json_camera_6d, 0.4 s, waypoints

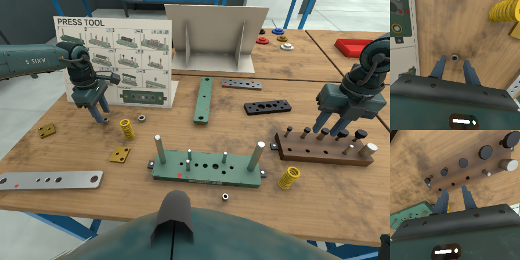R 348 -2 485, 0 67 74, 96 21 -18, 32. L -319 -54 629, 0 67 74, -9 74 -67, 42. Base. Head -5 48. Camera 1322, 0 -67 -74
{"right": {"position": [0.348, -0.002, 0.485], "rotation": [0.278, -0.712, 0.645, 0.961, 0.207, -0.185], "gripper": 0.032}, "left": {"position": [-0.319, -0.054, 0.629], "rotation": [0.996, 0.067, -0.059, -0.089, 0.739, -0.668], "gripper": 0.042}, "base": [0.000, 0.000, 0.000], "head": [-0.087, 0.837]}

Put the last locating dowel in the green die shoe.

{"right": {"position": [0.431, 0.012, 0.475], "rotation": [0.554, -0.619, 0.556, 0.832, 0.412, -0.371], "gripper": 0.032}, "left": {"position": [-0.319, -0.054, 0.629], "rotation": [0.996, 0.067, -0.059, -0.089, 0.739, -0.668], "gripper": 0.042}, "base": [0.000, 0.000, 0.000], "head": [-0.088, 0.837]}
